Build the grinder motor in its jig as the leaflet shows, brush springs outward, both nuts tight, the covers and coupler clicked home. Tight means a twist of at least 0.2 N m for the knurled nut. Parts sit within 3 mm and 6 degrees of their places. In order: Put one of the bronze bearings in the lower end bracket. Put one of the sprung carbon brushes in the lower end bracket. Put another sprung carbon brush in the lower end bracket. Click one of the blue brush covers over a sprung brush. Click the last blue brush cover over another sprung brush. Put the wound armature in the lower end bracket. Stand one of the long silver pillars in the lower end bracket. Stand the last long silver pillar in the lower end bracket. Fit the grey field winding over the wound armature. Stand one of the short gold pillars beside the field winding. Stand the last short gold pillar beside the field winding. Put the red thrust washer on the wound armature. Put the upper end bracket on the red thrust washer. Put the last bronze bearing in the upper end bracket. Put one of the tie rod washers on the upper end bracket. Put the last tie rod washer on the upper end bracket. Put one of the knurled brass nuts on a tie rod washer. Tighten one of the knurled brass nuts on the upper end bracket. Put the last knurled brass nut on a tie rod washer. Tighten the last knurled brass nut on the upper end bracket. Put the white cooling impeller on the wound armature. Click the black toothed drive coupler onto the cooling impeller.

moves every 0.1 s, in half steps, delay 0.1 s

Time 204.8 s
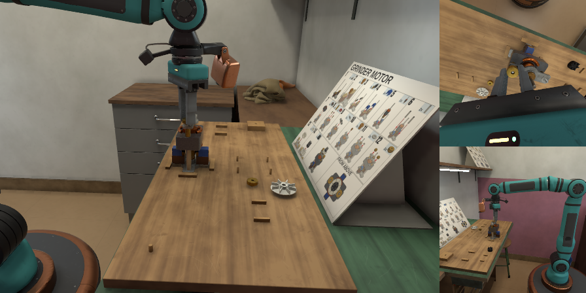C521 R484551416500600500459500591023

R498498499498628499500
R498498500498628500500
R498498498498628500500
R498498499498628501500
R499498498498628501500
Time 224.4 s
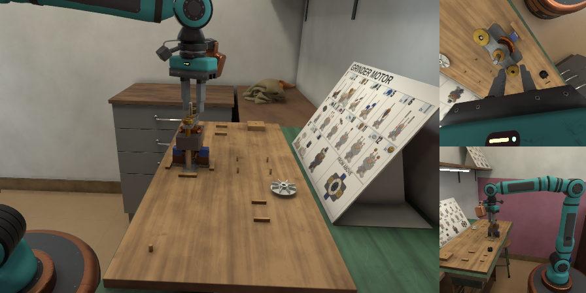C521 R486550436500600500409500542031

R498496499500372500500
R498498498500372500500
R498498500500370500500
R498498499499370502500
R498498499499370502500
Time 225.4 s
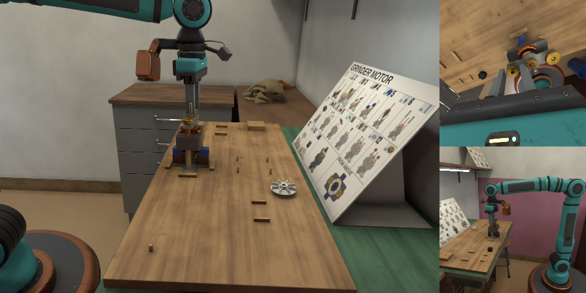C521 R486550436500600500478500402030

R497498499500630500500
R497498499500632500500
R499498499500630500500
R498498499500630500500
R498498499501630498500
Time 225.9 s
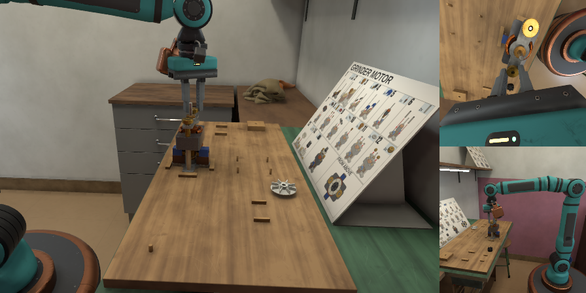C521 R486550436500600499408500461024

R498498500500630498500
R498498500500630498500
R498498500500630498500
R497498499499630498500
R499498498499630498500
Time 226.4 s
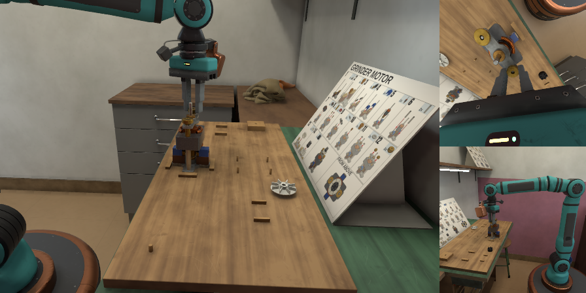C521 R486550436499600499419500558024

R499498499500630497500
R498498499499630497500
R498498499498628499500
R498498500498628500500
R498498498500630500500
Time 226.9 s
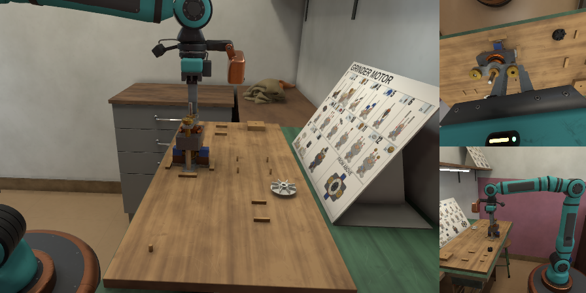C521 R486550436500600500506500600024

R499498498499630498500
R499498498500630500500
R499498498498630501500
R498498499499630502500
R498498499497630501500
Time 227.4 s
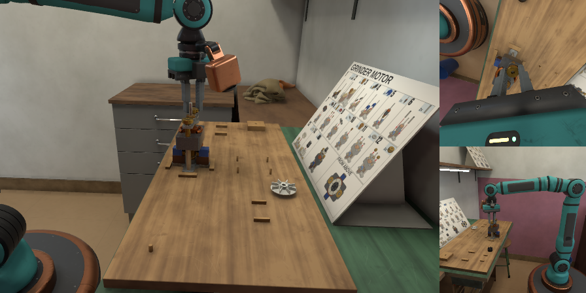C521 R486550436500600501588500548024

R498498499498630499500
R498498498498630500500
R498498498500630500500
R497498499500628500500
R497498499500628500500
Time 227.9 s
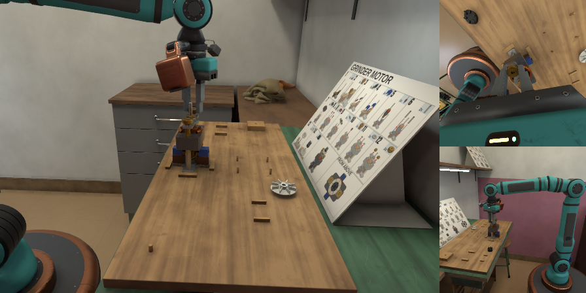C521 R486550436500600500587500451024

R497498500500598500500
R498498499500554500500
hold
hold
hold
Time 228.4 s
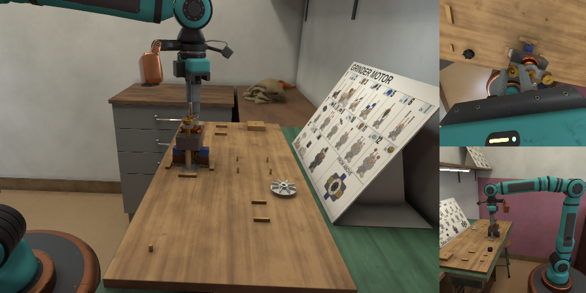C521 R486550436500600500541500409024

R498498499500456500510
R498498499500410500506
R498498499500378500500
R496498499500370500500
R497498500500370500500
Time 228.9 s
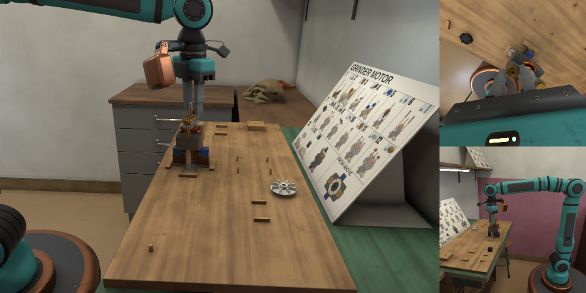C521 R486551436500600500575500434030

R497498499500370500500
R497498499500370500500
R498498498500370500500
R496496500500370500500
R498496499500370500500
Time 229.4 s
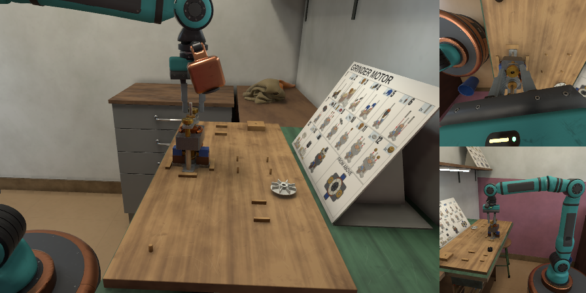C521 R486551436499600500596501529030

R498498499501370498500
R498498499501370498500
R497498500502370499500
R497496499500372500500
R498498499500372500500
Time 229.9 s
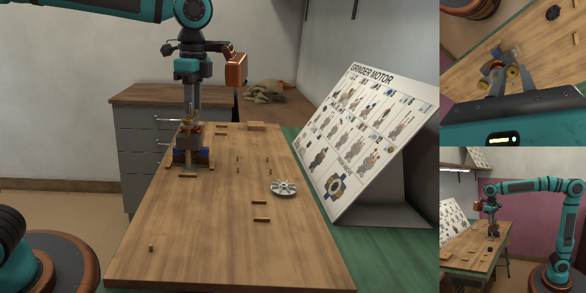C521 R486551436500600499526501597030

R498498498500370500500
R498498498502370500500
R498498499502370501500
R498498499502370501500
R497498500500370500500
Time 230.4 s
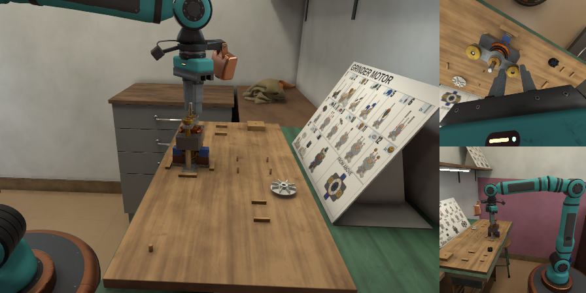C521 R486551436500600500432500573030

R497498500500370500500
R497496499500372500500
R498496498500372500500
R498498498500370500500
R498498500500370502500
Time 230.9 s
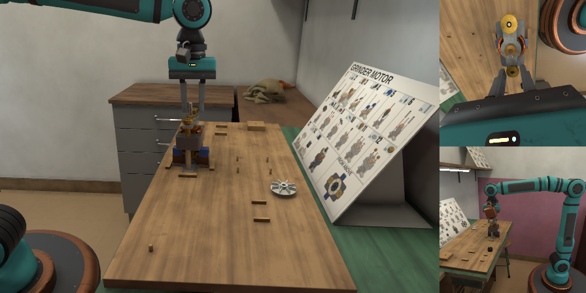C521 R486550436501600500402501481030

R498498499499370502500
R500498500500370500500
R497498500500370500500
R497498499500412500500
R497498499500496500500
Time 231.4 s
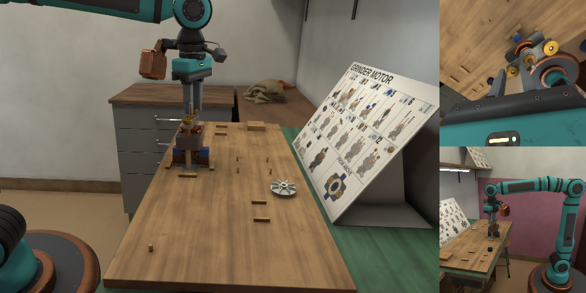C521 R486551436500600500464500407030

R498498498500576500491
R498498500500618500500
R497498499500630500500
R497498499500632500500
R497498500500630500500
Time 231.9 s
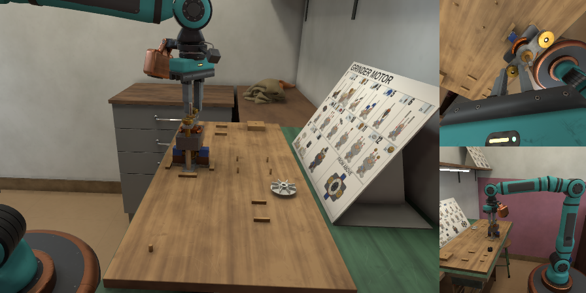C521 R486551436500600500429500429024

R498498499500630500500
R498498499500630500500
R498498500500630500500
R498498500500630500500
R498498499500630498500
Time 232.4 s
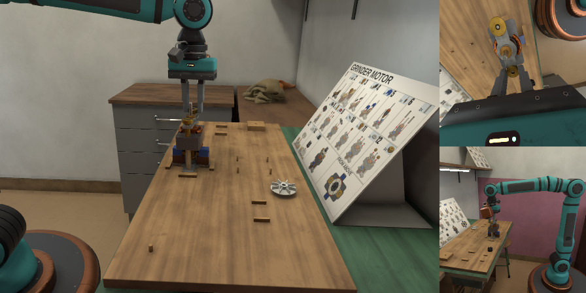C521 R486551436500600500403500523024

R497498499499630498500
R497498500499630498500
R497498500499630499500
R497498498498630499500
R496498499498628499500
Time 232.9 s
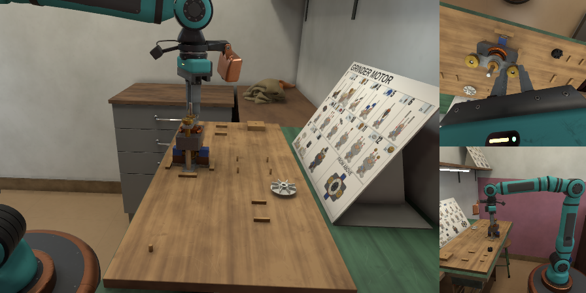C521 R486551436499600500468500595024

R496498500500628500500
R496498498500630500500
R496498499500630500500
R497498499498630501500
R497498500498630501500
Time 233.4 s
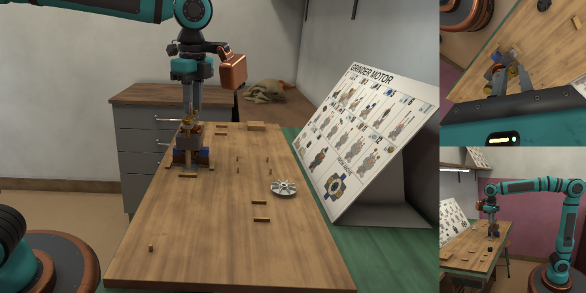C521 R486551436500600501563500577024

R496498499499630502500
R496498498500630500500
R496498499500630500500
R496498500500630502500
R496498499498630502500
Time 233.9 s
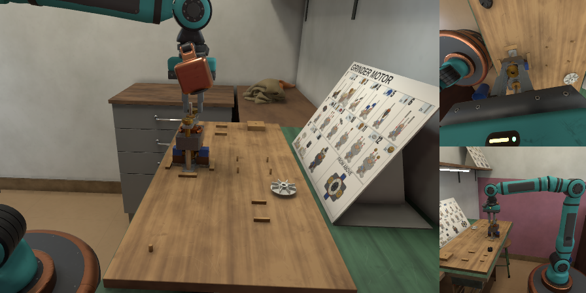C521 R486551436500600501599500487024

R497498499499630503500
R497498499500624500500
R497498500500556500500
R496498499500468500510
R497498498502400501506
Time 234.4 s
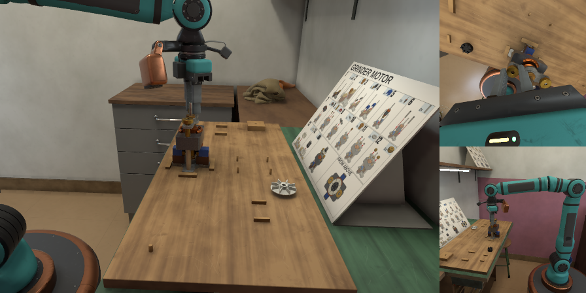C521 R486551436500600500551500414024

R498498499502374501500
R499498499500370500500
R497498499500370500500
R496496500499370498500
R498496500500370500500
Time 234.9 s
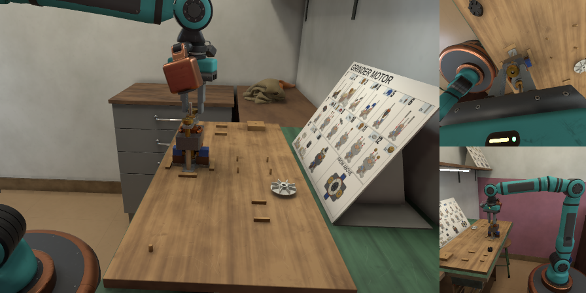C521 R486551436499600500599501485030

R498498500500370498500
R498498499500370500500
R496498498500370500500
R498496499500370500500
R499498498502370499500
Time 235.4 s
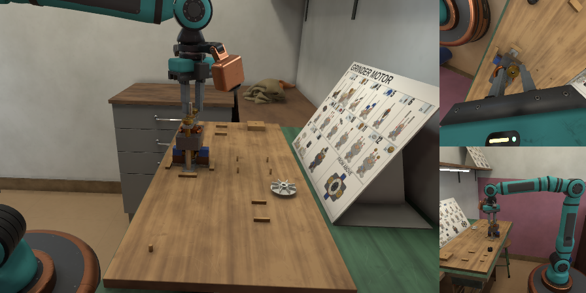C521 R485551436499600499565501576030

R497498499502372499500
R497498499502372499500
R498498498500370500500
R498498498500370500500
R498498499500370500500
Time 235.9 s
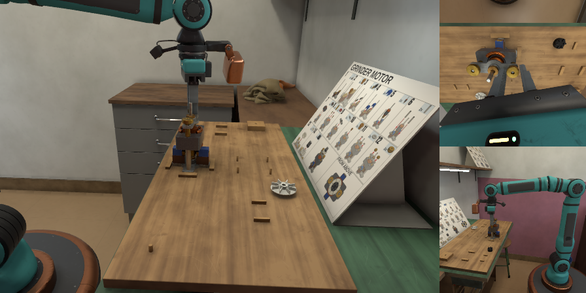C521 R485551436500600499470501595030

R498496499502370501500
R498496499502370501500
R499498498501370502500
R497498499500372500500
R498498500500372500500
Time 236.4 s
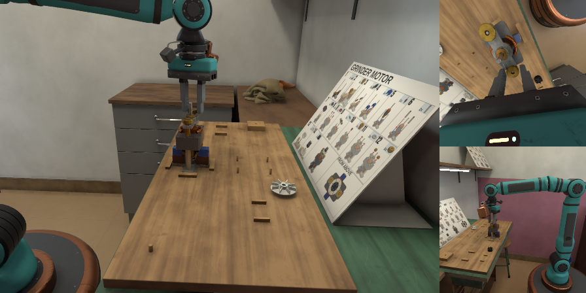C521 R486551436500600500403500525030

R498498500500370500500
R498498500500370500500
R498498499500370500500
R498496499500370500500
R497498500500370500500
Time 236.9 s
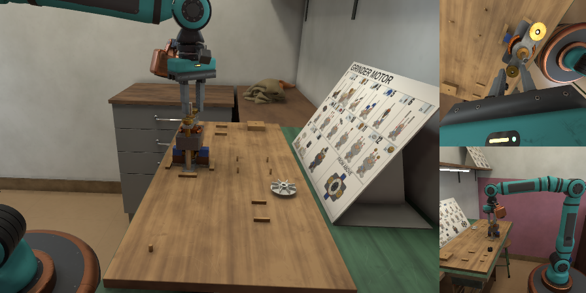C521 R486551436501600500427500431030

R497498500500384500500
R497498499500424500500
hold
hold
hold
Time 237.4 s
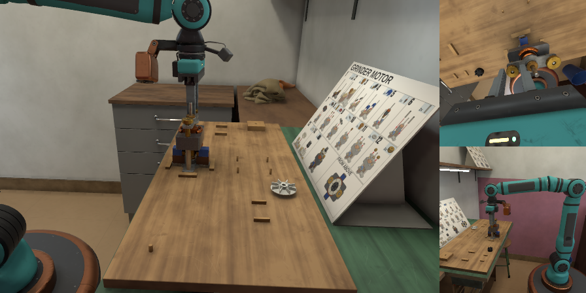C521 R485551436500600501493501400030

R498498500498546500491
R498498500500590500500
R498498500500624500500
R497498499500630500500
R497498499500630500500
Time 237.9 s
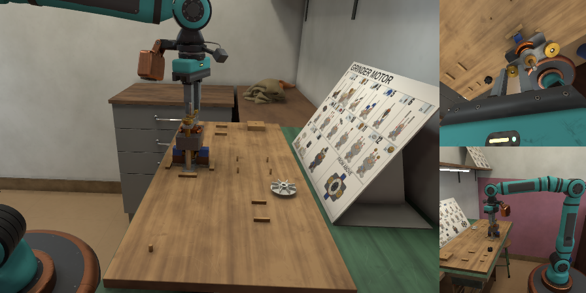C521 R486551436500600500452500412024

R497498500500630500500
R497498498501630498500
R496498498501630498500
R496498499501630498500
R496498498500630500500
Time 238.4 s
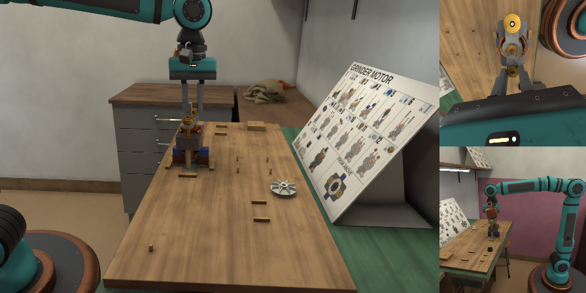C521 R486551436500600499400500495024

R496498499500630500500
R496498500500630500500
R496498498500630500500
R496498498500630500500
R496498499498630499500
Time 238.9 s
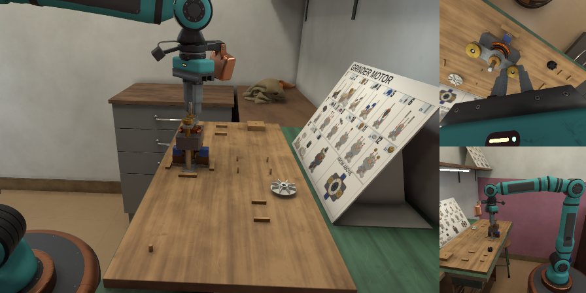C521 R486551436500600500443500582024

R496498498498630499500
R496498499498630500500
R496498498500630500500
R496498499500628500500
R496498500500628500500
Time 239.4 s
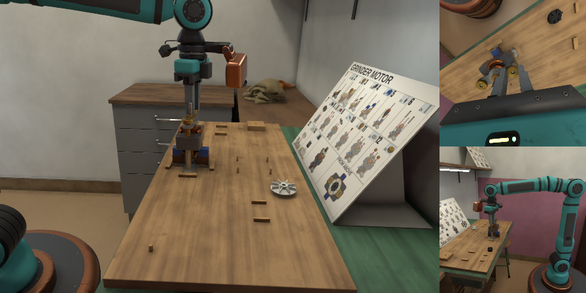C521 R486551436500600500540500592023

R496498498500630500500
R496498499499630501500
R496498500497630501500
R496498499497630501500
R496498499500630500500
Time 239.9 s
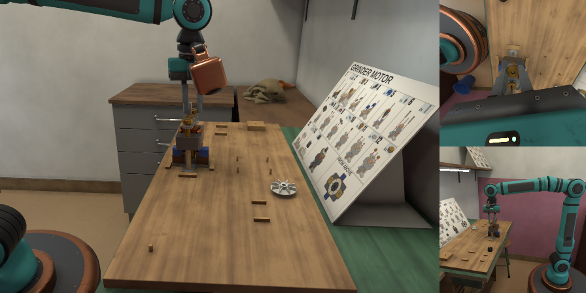C521 R485551436500600500599500515023

R496498498500630500500
R496498499500630500500
R497498499500630500500
R497498500501588502500
R497498500502504501500
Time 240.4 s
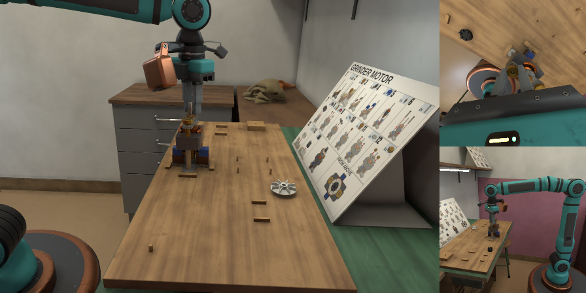C521 R485551436501600500565500424023

R497498498501424503507
R498498499500382500500
R497498500500370500500
R497498500500370500500
R497498499500370500500
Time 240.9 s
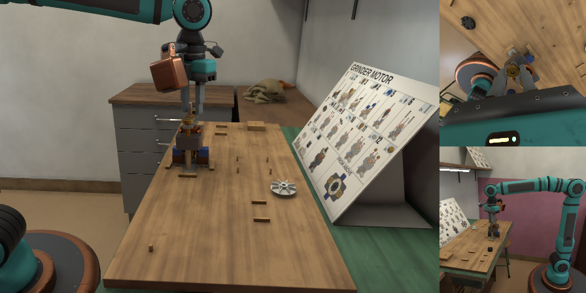C521 R485551436500600500590500457030

R498498499500370500500
R498498500500370498500
R498498500500370498500
R498496499501370498500
R497496498500370500500
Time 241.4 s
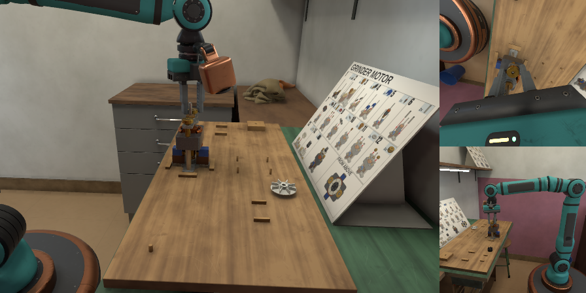C521 R485551436500600500584500554030

R496498499500370500500
R497498499500370500500
R497498499502370499500
R500496498502370500500
R498498498502370500500
